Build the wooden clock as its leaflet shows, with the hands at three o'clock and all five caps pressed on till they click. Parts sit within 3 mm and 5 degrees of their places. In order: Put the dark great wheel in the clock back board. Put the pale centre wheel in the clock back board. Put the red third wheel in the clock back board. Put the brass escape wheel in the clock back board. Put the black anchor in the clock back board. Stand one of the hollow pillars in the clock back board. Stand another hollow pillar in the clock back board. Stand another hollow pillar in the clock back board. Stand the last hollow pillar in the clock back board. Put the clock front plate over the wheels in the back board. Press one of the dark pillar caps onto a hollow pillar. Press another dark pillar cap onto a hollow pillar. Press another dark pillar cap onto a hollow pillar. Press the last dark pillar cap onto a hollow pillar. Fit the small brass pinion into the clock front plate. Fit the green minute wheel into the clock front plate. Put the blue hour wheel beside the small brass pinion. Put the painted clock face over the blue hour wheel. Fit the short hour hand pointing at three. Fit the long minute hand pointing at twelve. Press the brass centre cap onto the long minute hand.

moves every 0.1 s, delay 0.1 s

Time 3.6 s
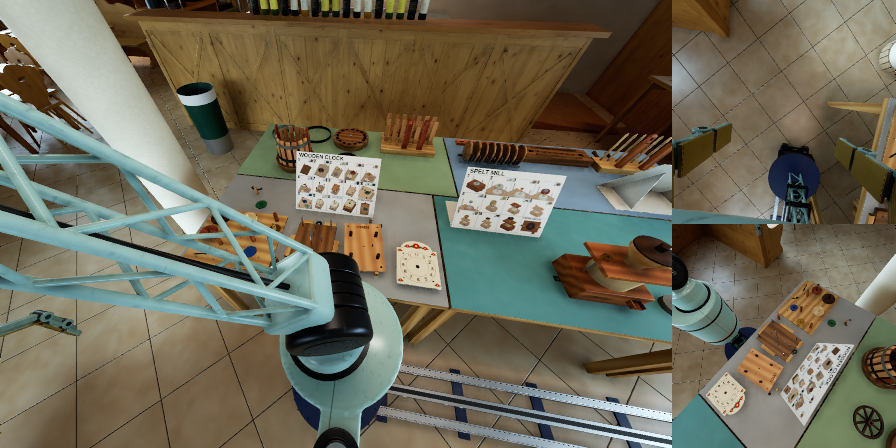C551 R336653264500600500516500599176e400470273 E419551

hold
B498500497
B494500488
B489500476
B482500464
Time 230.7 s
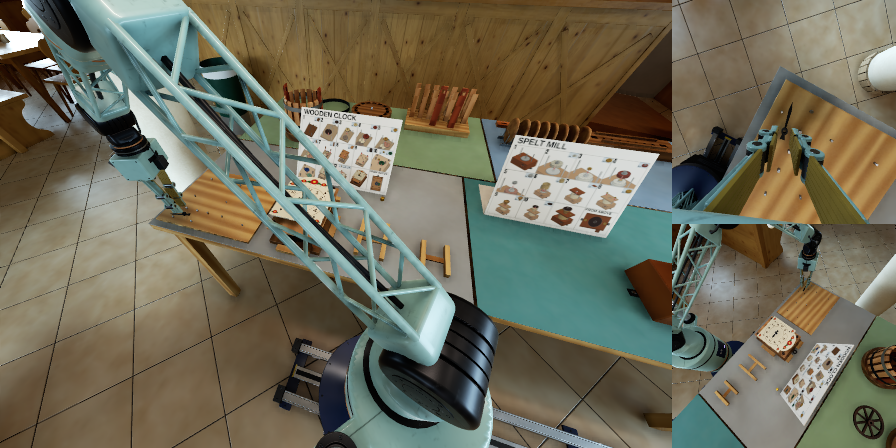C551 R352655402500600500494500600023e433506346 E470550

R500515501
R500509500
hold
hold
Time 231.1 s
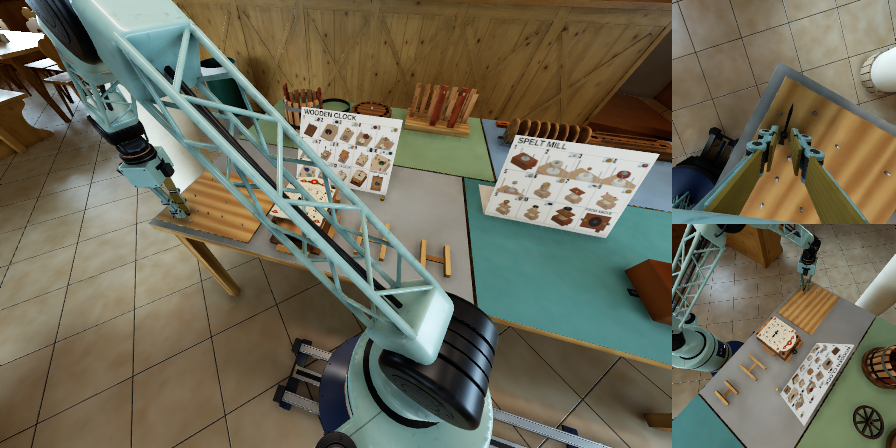C551 R352662403499600500493500600023e431509347 E470550

hold
hold
R500500500500500500484
hold
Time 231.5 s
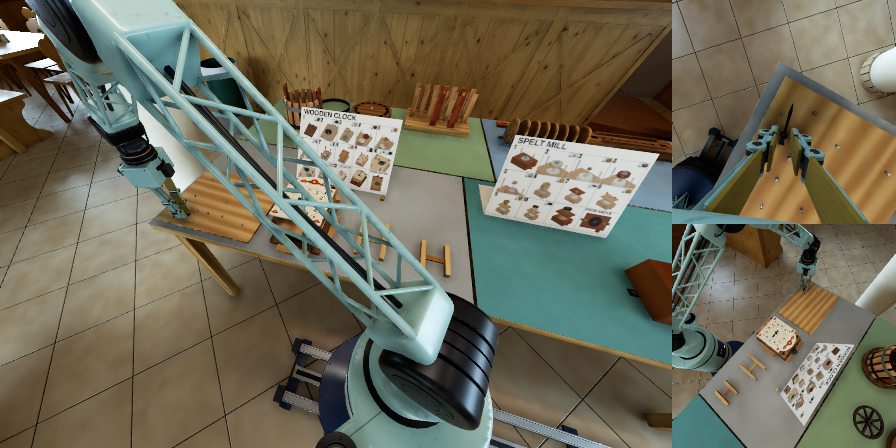C551 R352662403499600500493500600023e431509347 E470550

hold
hold
R500499500
R500491500
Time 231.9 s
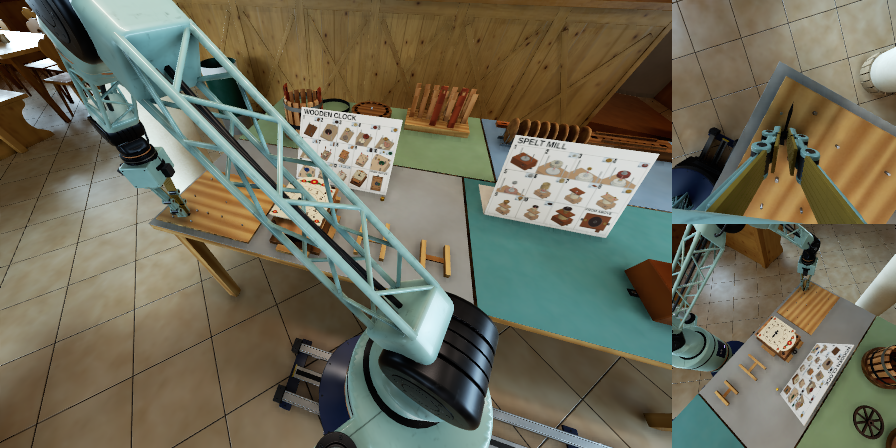C551 R352662403499600500493500600012e431509347 E470550

R503482499500501500500
R512474499500506500500
R523472498500511500500
R532472498499515500500
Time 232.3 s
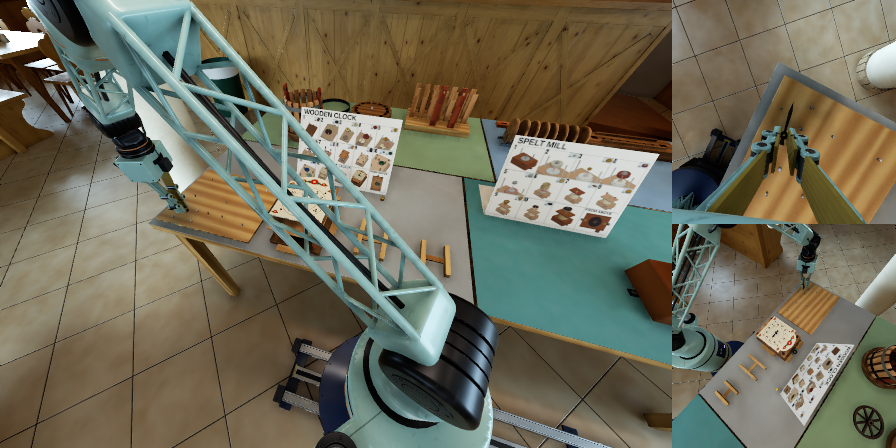C551 R355654402498600501499499600012e434504345 E470550

R537475497499517499500
R540480498498519498500
R542481497499519498500
R542482497499519498500
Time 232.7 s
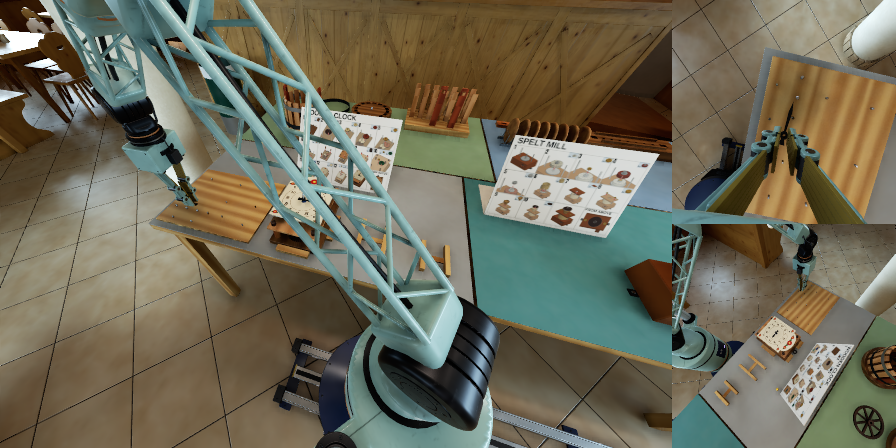C551 R370644401497600501524500597012e446491343 E470550

R542483497499519498500
R543485498498519498500
R544486497498519498500
R544486497499519498500
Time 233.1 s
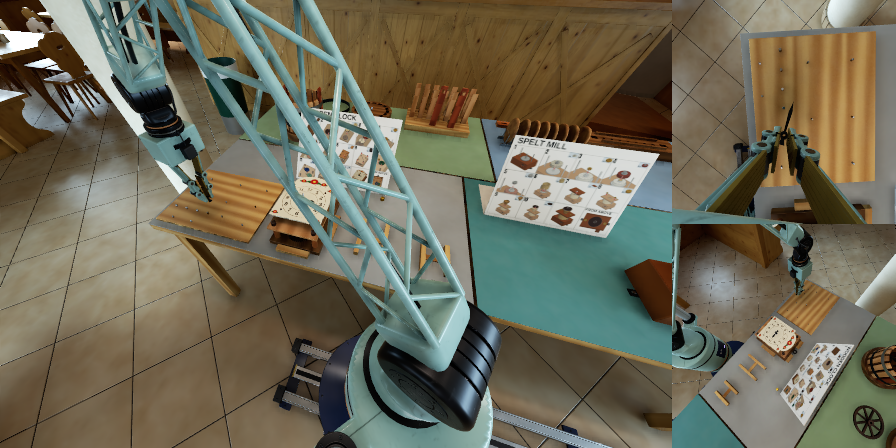C551 R388637400497600501550500587012e458479340 E470550

R543487497499519498500
R544487497499519498500
R544488498499519498500
R544488497499519498500
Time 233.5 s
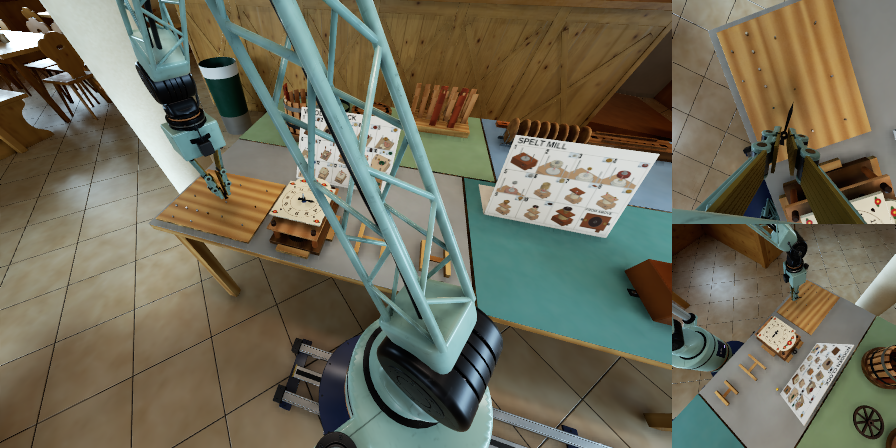C551 R406632398497600501572501570012e471470336 E470550

R544490497499519498500
R545490497499519498500
R545491498499519498500
R545491498499519498500
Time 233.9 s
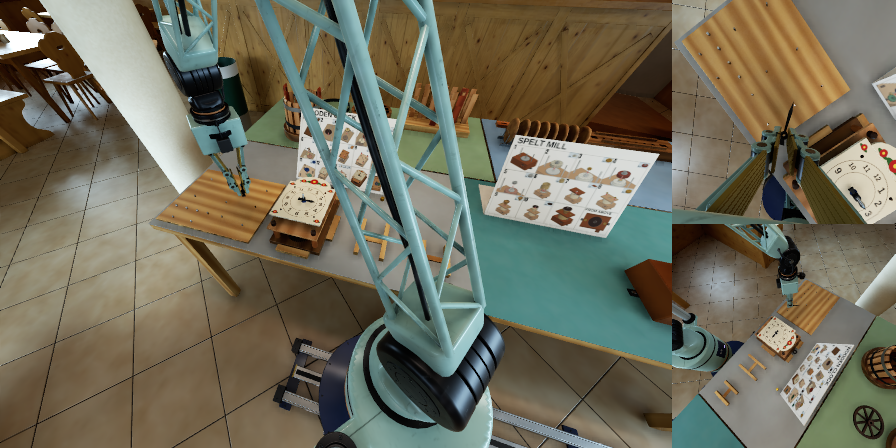C551 R425627397497600501588502547012e483462333 E470550

R545492497499519498500
R545492497499519498500
R545493497500519498500
R545494497499519498500
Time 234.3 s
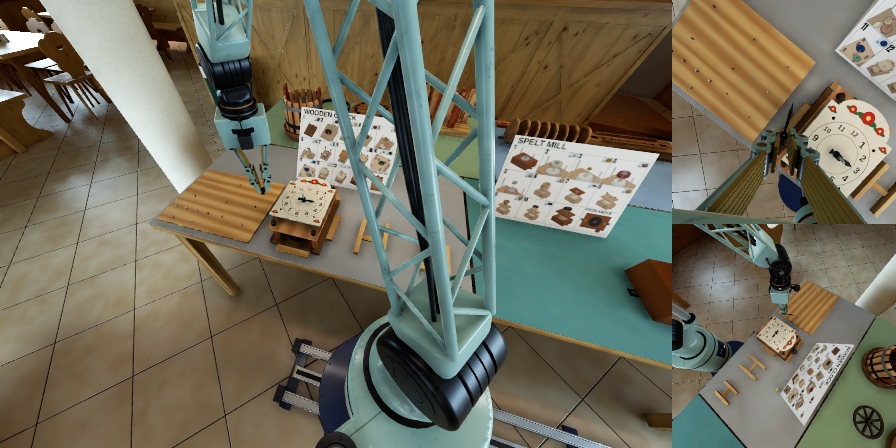C551 R441624396498600501597502524012e495456329 E470550

R545495497499519498500
R543497498499519498500
R541499498500517498500
R536502498500512498500
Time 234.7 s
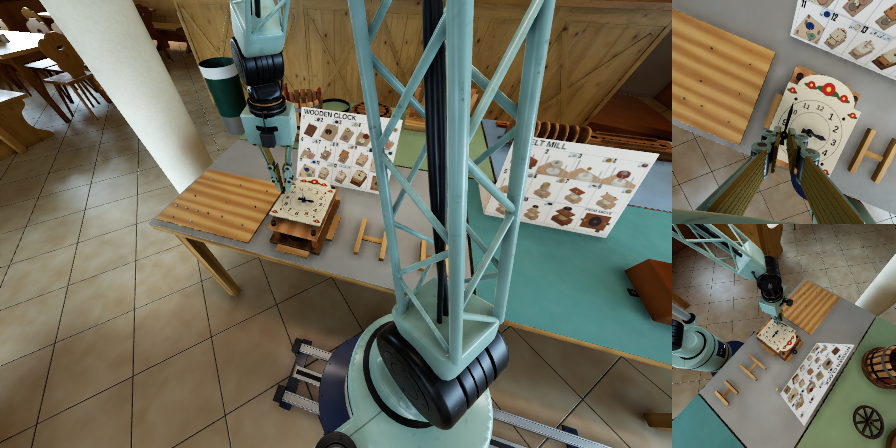C551 R462622395498600501600503493012e505452326 E470550

R531503498500507498500
R523504499
R515504499
R507503500
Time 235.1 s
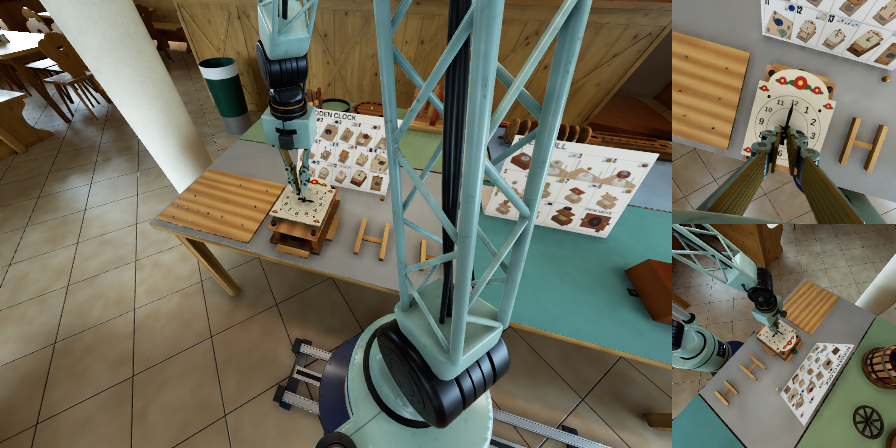C551 R473623394498600502599502484012e512450324 E470550

hold
hold
hold
R500503501499501499500
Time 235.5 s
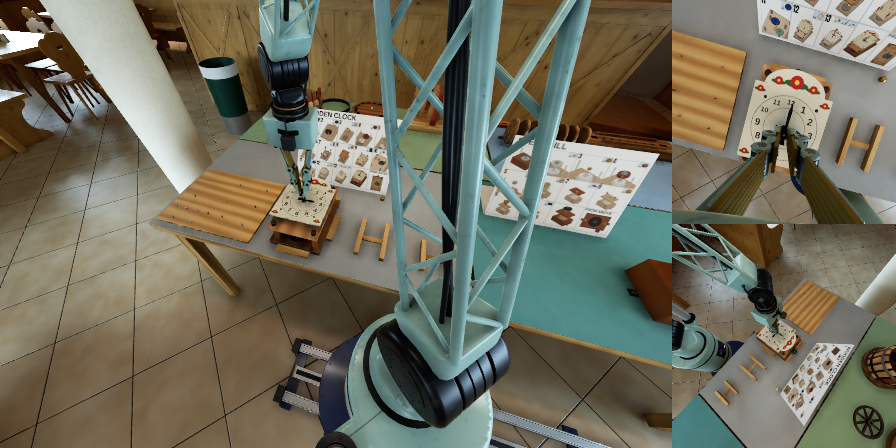C551 R474624394500600501599501485012e512450324 E470550

R500505501
R500506501
R500505500
R500505500
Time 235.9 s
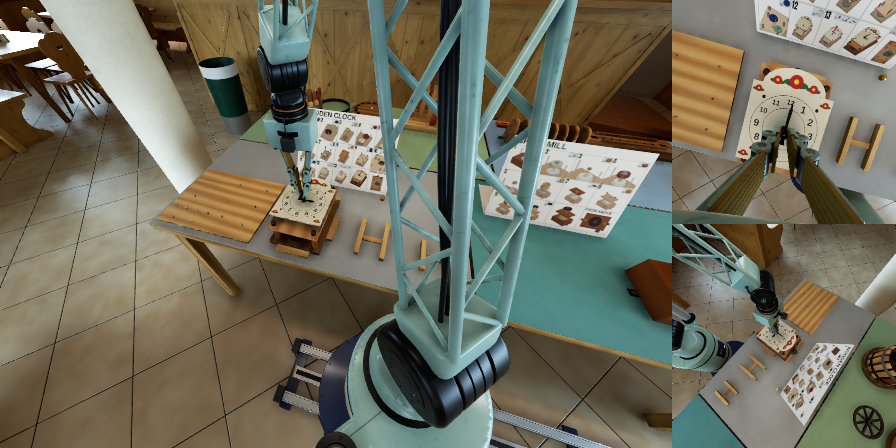C551 R474626394501600500599500484012e511451326 E470550

R500506500
R500508500
R500509500
R500508500
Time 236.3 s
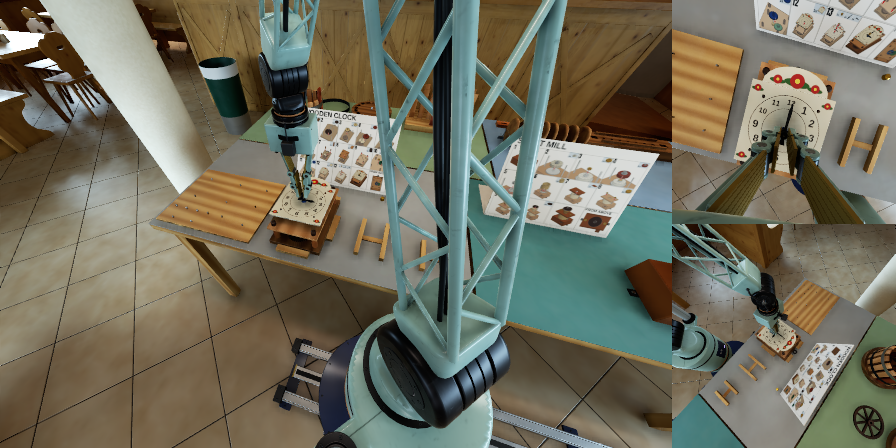C551 R474628394500600500599500484012e510452328 E470550

R500506500
hold
R500501500
hold
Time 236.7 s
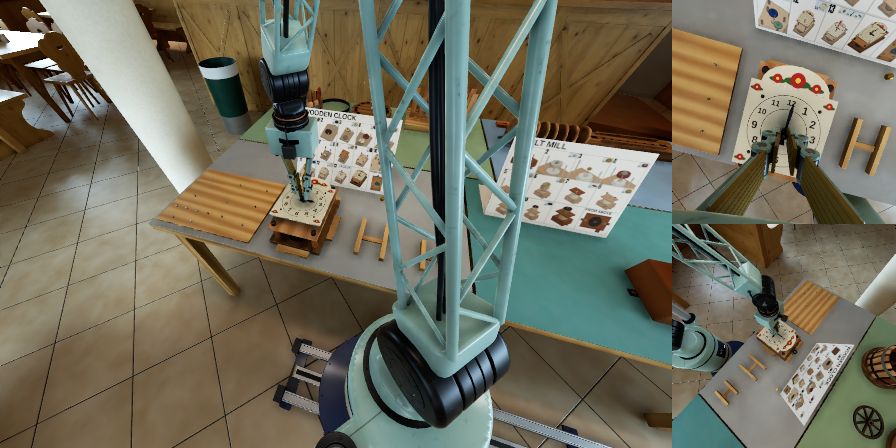C551 R474630394500600500599500484012e509453330 E470550

R500501500
hold
R500500500500499500500
R500499500500498500500
R500500500500498500500
R500501500500498500500
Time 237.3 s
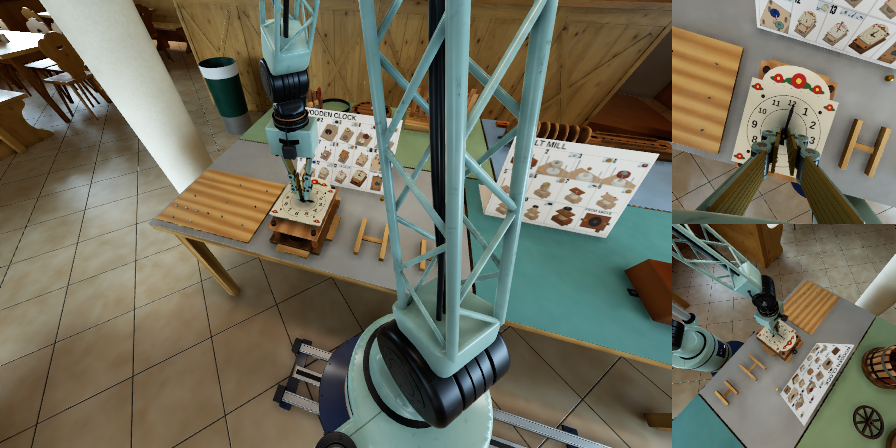C551 R474630394500600501599500486012e509453330 E470550

hold
R500501500
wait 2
R500501500500500500520
hold
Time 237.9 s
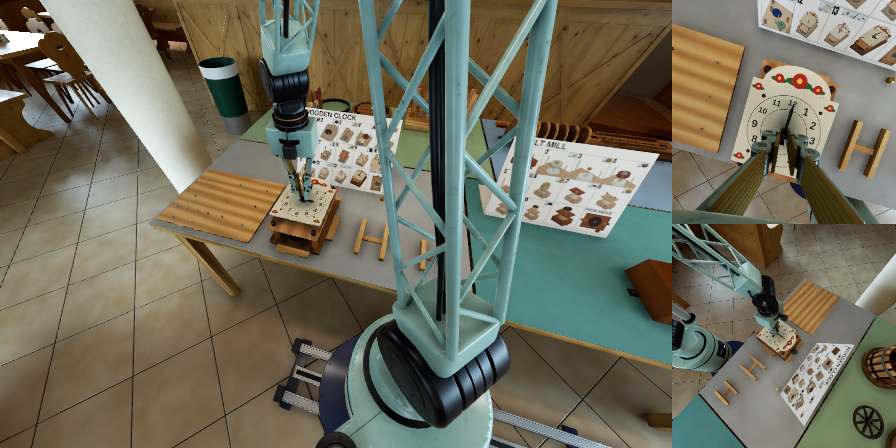C551 R474630394500600501599500487012e509453330 E470550

hold
hold
hold
hold
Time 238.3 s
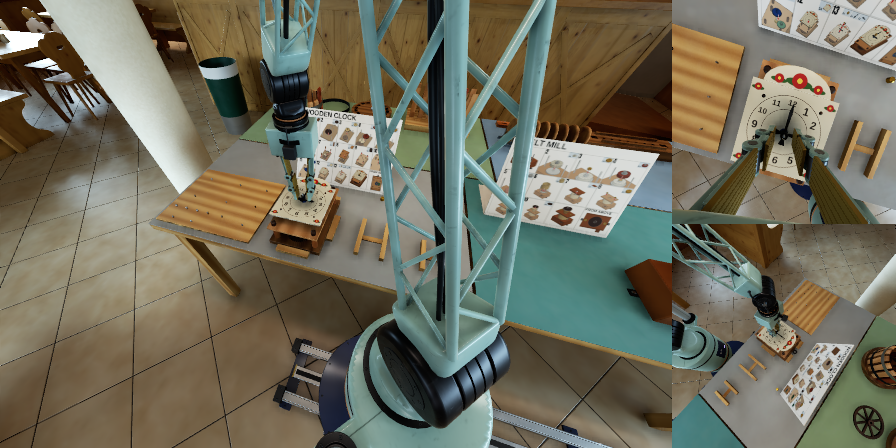C551 R474631394500600501599500487033e509453330 E470550

R500495500
R500487500
R504480501
R509478504
R520482509
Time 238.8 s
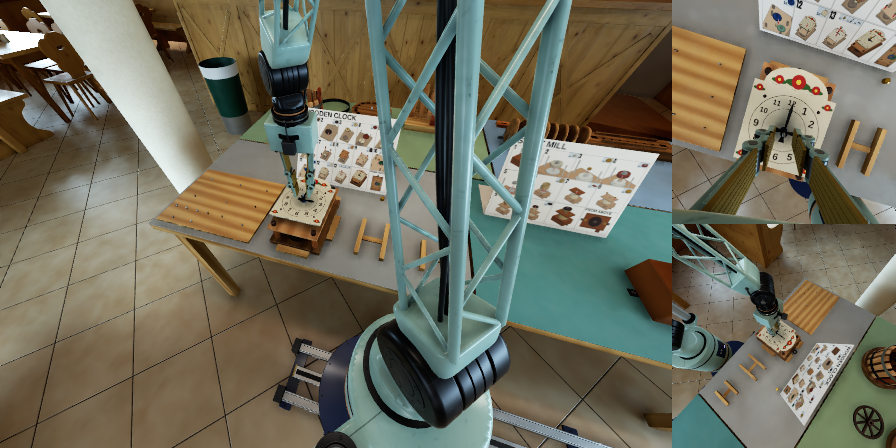C551 R475626394500600501599500487033e511451327 E470550

R533492514
R543502518499501500500
R548509520
R550514521
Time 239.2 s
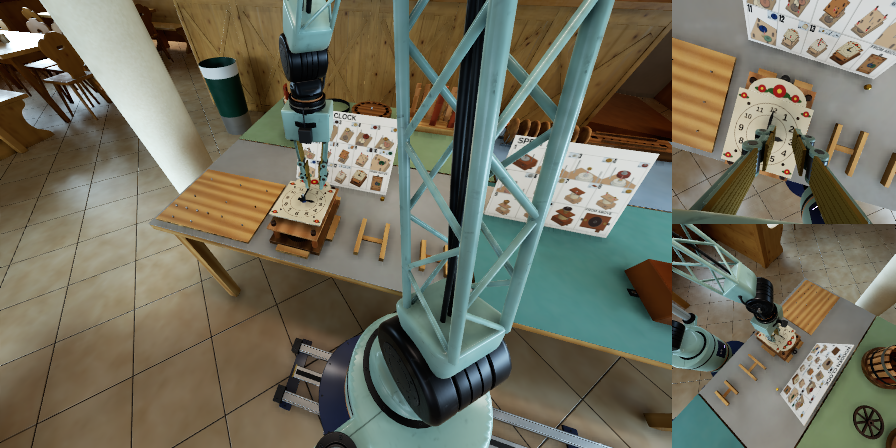C551 R485621398500600500599501487033e518449326 E470550

R550518521
R549520520501501498500
R548521520
R548522519501501498500
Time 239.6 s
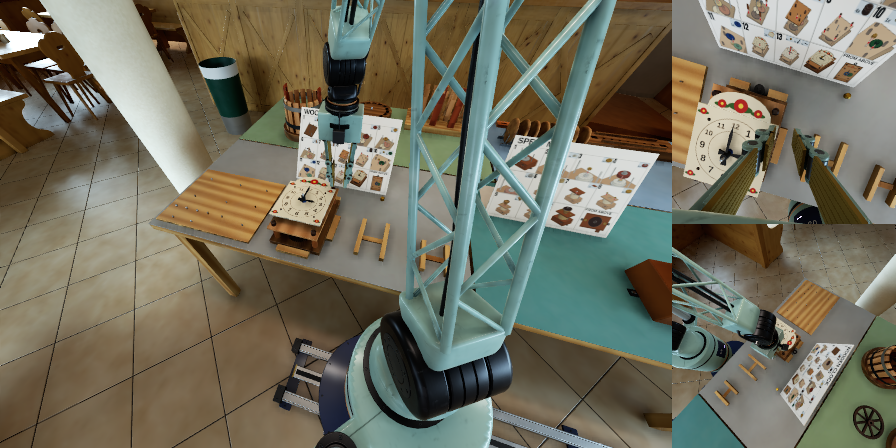C551 R508628408498600499599502486033e526452336 E470550

R547523520
R547524520501501497500
R547525520
R546525519
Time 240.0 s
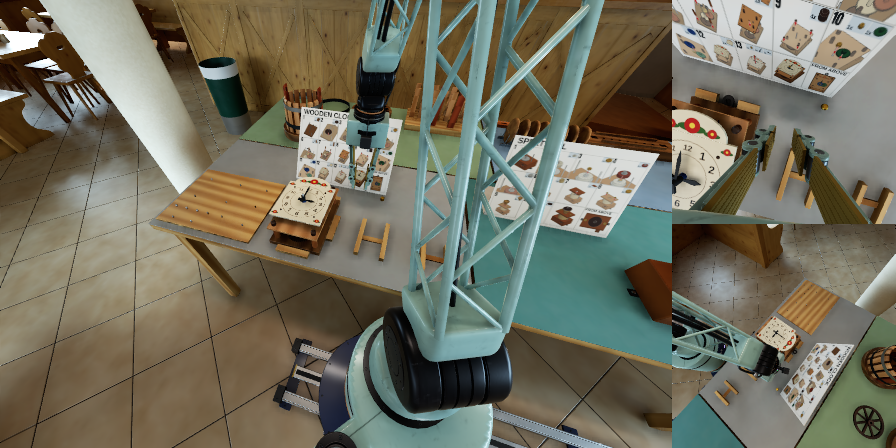C551 R527638416498600499599502485033e535458348 E470550

R543525517501501498500
R537522515
R530520513
R522515509
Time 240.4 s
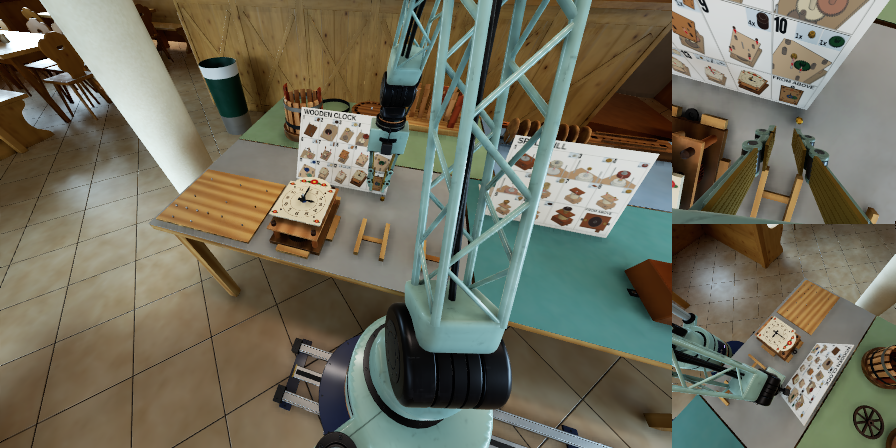C551 R545648423498600499599502484033e545464359 E470550

R514511506
R508506503
hold
hold
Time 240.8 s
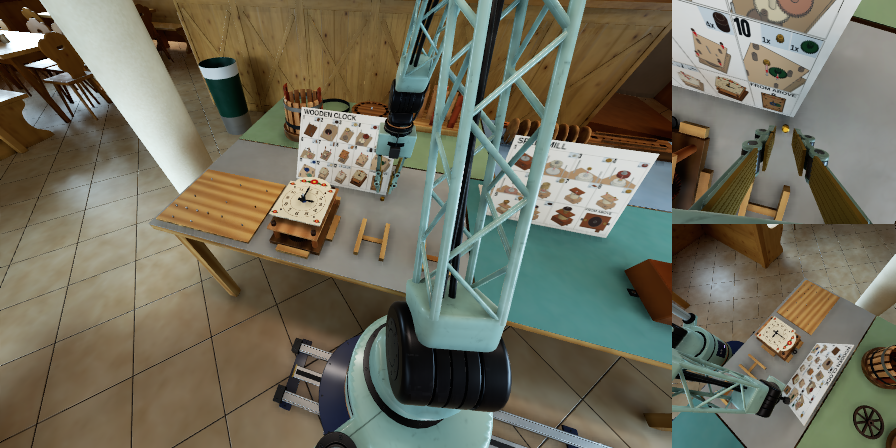C551 R552652426499600499599501484033e548468364 E470550

R500500500
hold
R500505500
R500512500
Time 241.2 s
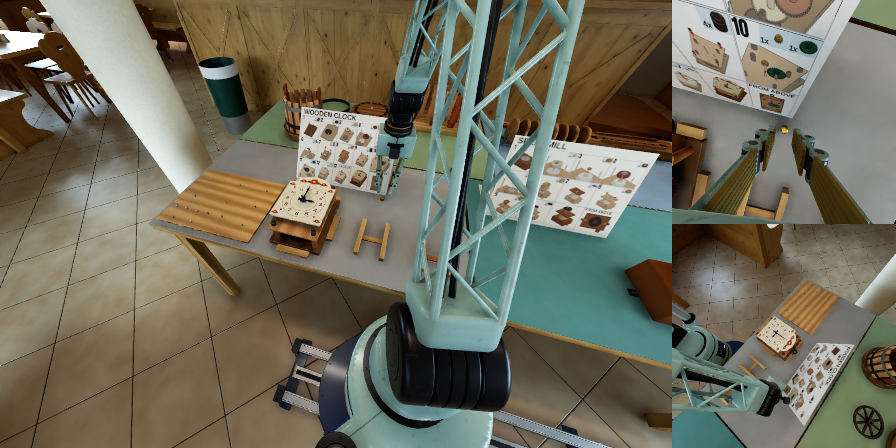C551 R552653426500600500599500484033e548468364 E470550

R500519500
R501523500501500499500
R500521499
R500516500
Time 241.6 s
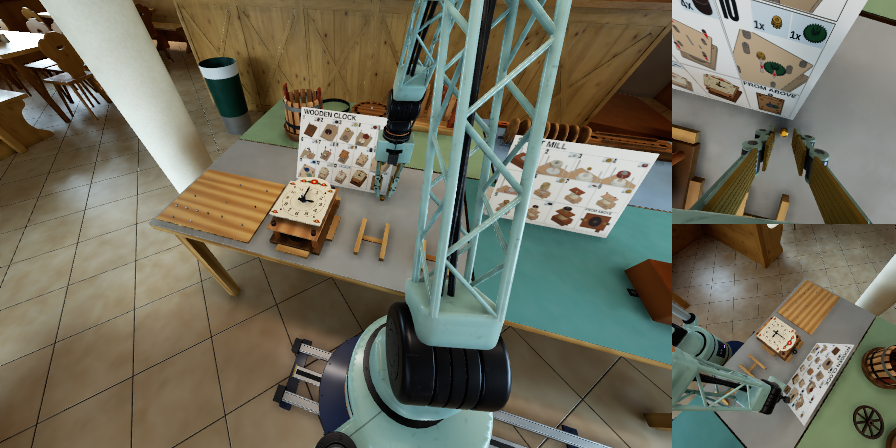C551 R552659426500600500599500484033e548472369 E470550

R500508500
R500504500
hold
hold
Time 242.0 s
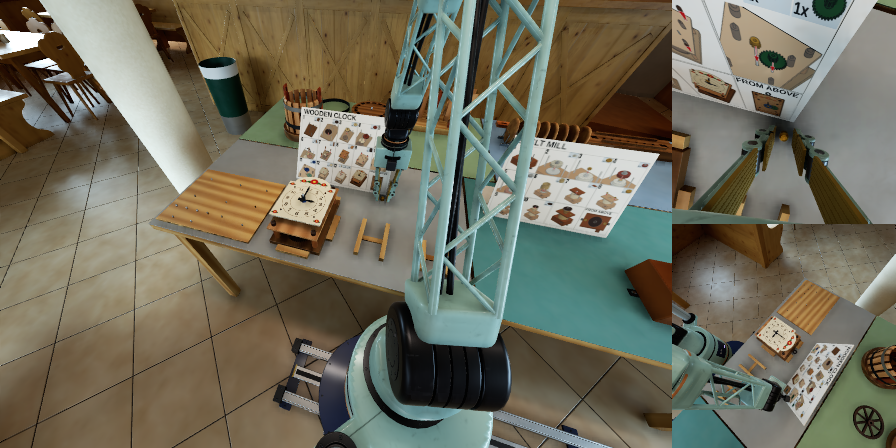C551 R552664426501600500599499484033e548474372 E470550

hold
R500500500500500500476
hold
hold
hold
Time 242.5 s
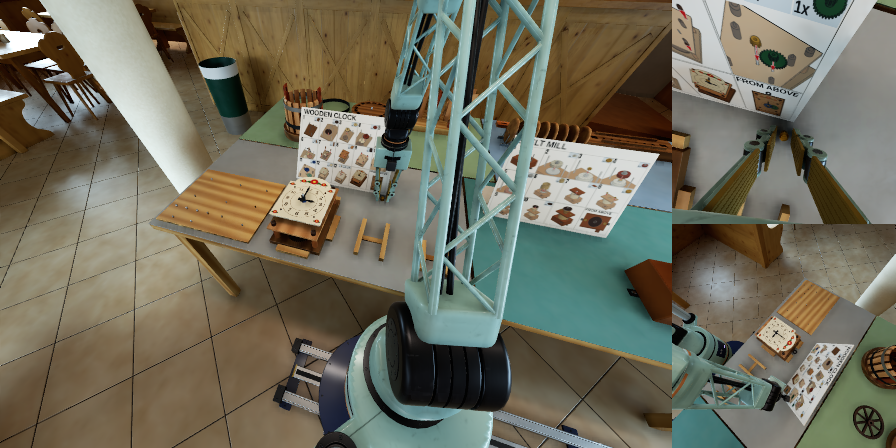C551 R552664426501600500599499484022e548474372 E470550

hold
hold
R500496500
R500488500
R495478498
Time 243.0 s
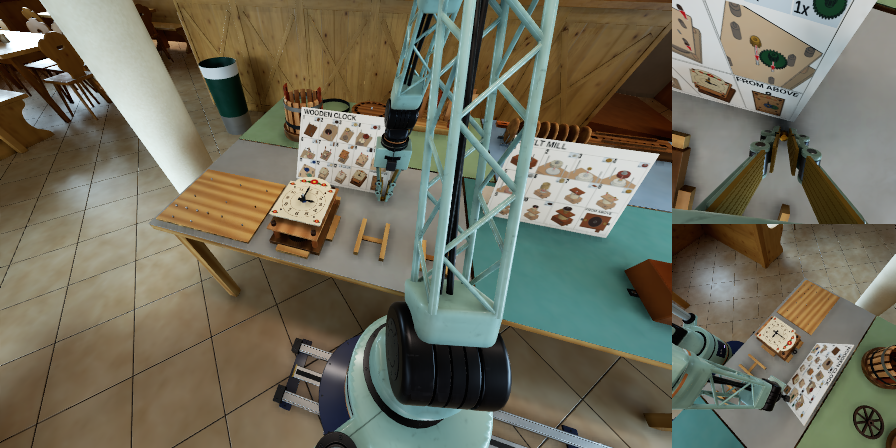C551 R552664426501600501599499484016e548474372 E470550

R488470495
R477465491
R468465487
R461468484
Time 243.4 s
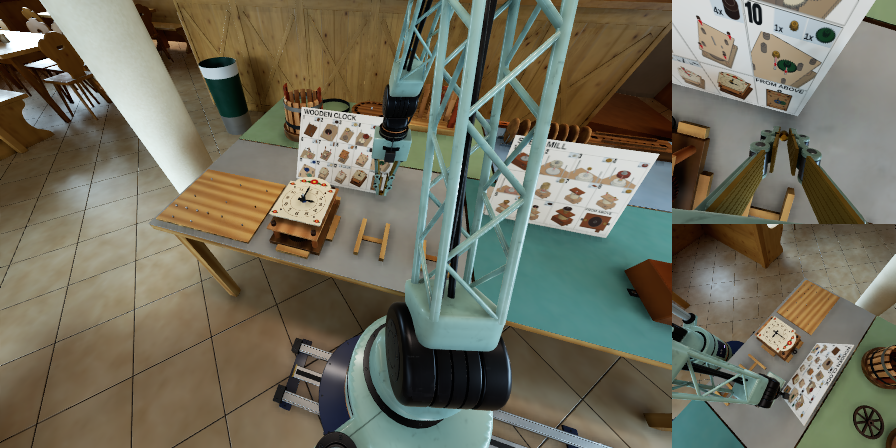C551 R547652424501600501599499484016e545466362 E470550

R457471482
R455473481
R455474482
R454477482
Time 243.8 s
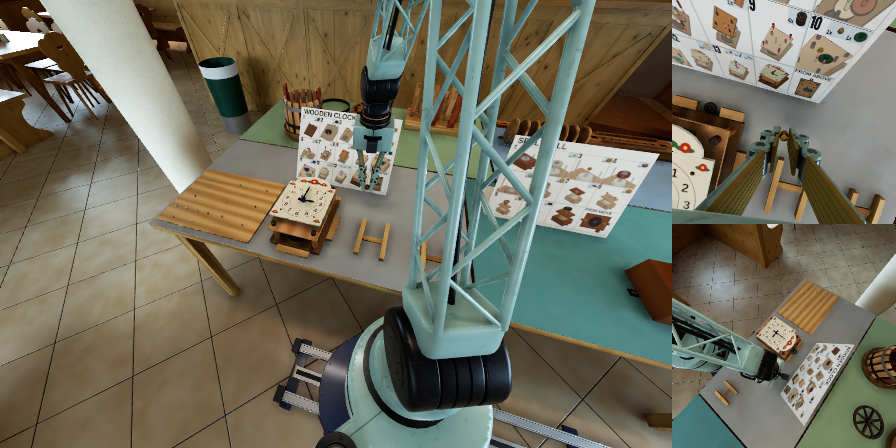C551 R530639417502600502599498484016e534458348 E470550

R454479481
R453480480
R452481480
R451484480
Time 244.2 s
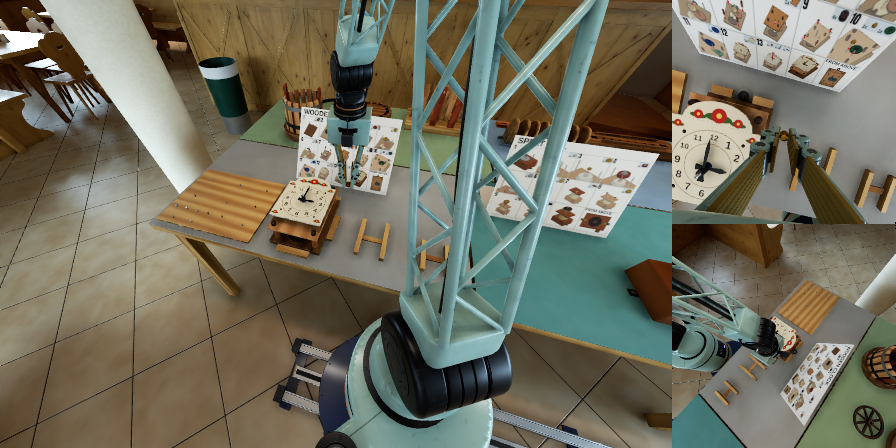C551 R511630409503600502599498484016e526453336 E470550

R450486480
R452488480498500503500
R454491481
R460496484
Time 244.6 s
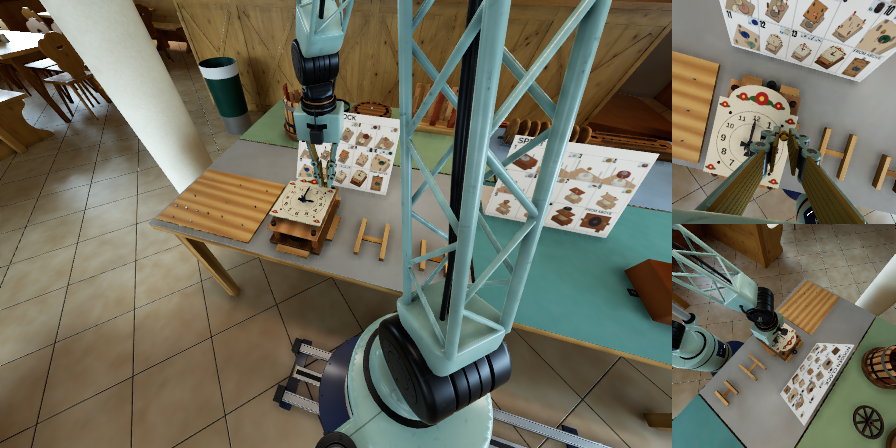C551 R491623401503600502599498484016e518450327 E470550

R466500486
R475503490
R483504494
R491504497
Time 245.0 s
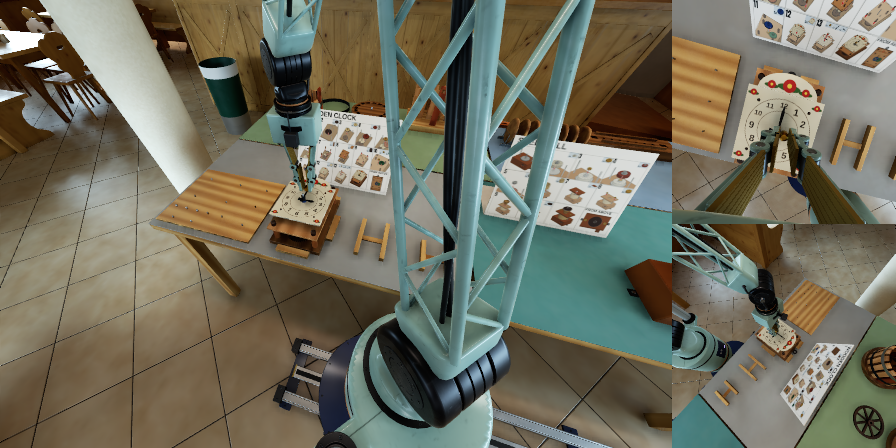C551 R477622395502600501599498484016e512450325 E470550

hold
hold
R500500500
hold
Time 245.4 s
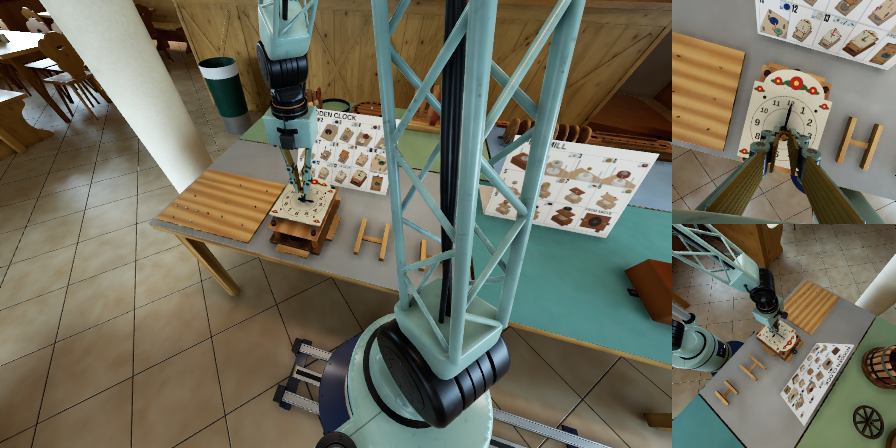C551 R474623394500600500599500484016e511450325 E470550

hold
R500503499
R500506499501500500500
R500507500
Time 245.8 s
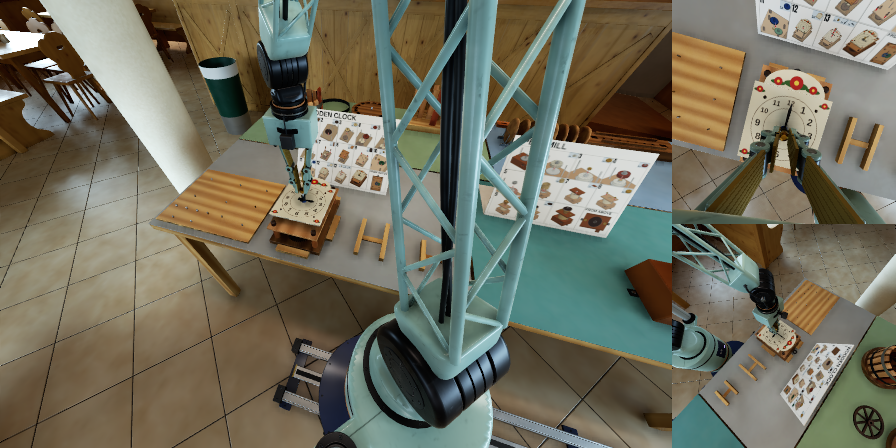C551 R474623394500600500599500484016e511450325 E470550

R500506500
R500505500
R500505500
R500505500
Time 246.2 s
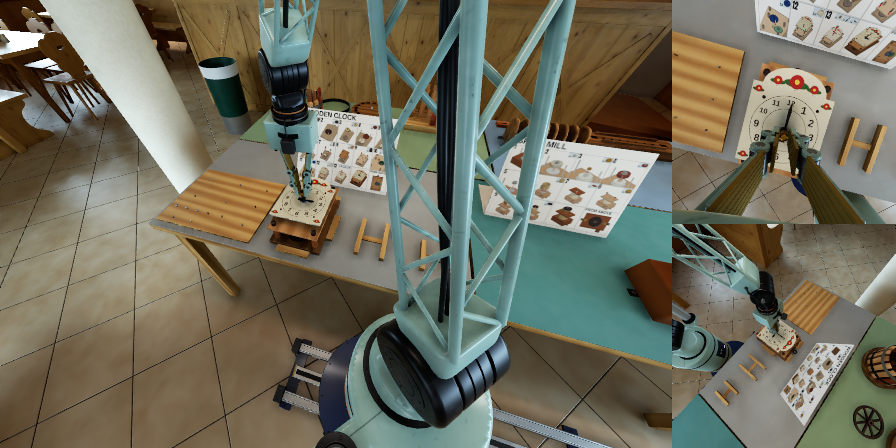C551 R474627394500600501599500484016e510451327 E470550

R500506500
R500506500
R500508501
hold
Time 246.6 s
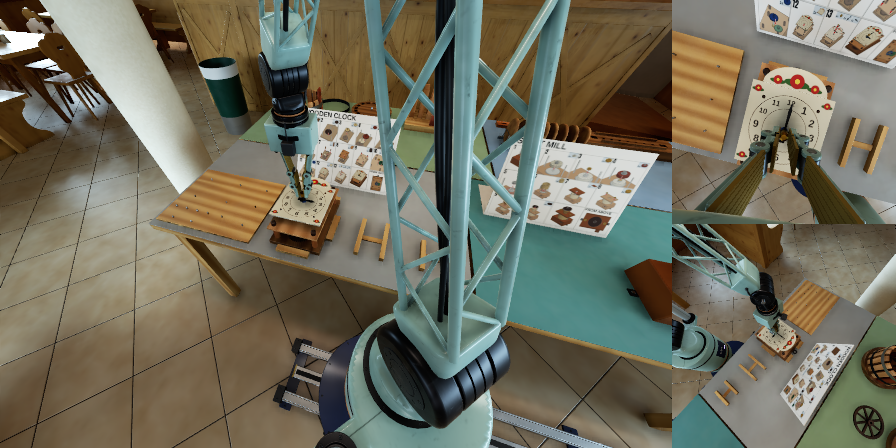C551 R474628394500600501599500484016e510451328 E470550

hold
R500504500
R500501500
R500499500
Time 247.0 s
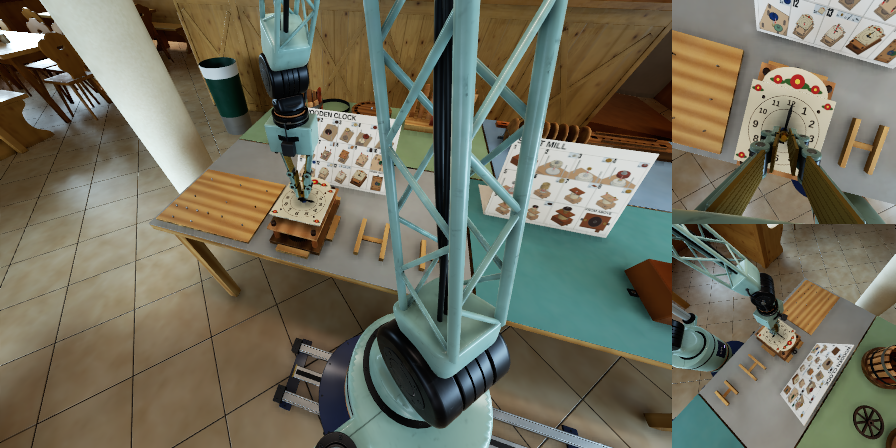C551 R474628394500600501599500484016e510452328 E470550

R500498500
R500497500
hold
hold
R500497500500500500524
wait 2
